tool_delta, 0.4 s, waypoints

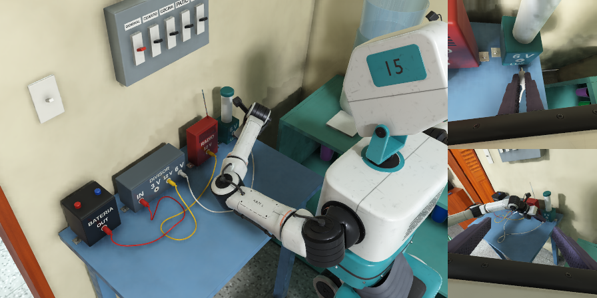R 463 717 1156, -92 39 -8, 9 39 92, 128. L 80 1061 1224, -15 83 54, 63 -34 70, 11. Base. Camera 1111, 1 68 74, 100 -1 0

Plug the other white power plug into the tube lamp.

R500500500 L515499507499501500489 B500500500
